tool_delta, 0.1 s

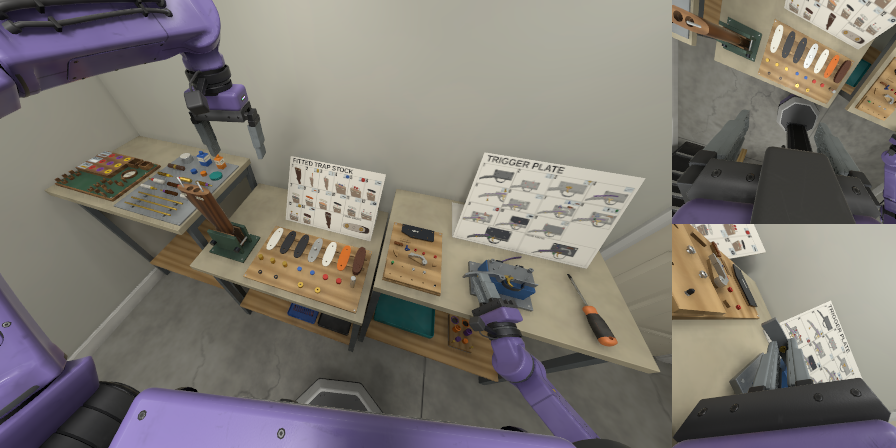R 409 587 288, 2 0 100, 25 -97 -1, 14. L -215 272 440, 0 100 0, 100 0 -9, 94. Base. Camera 1529, 0 77 64, 100 0 0

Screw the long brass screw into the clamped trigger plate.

R500500500500500446486 B500500500
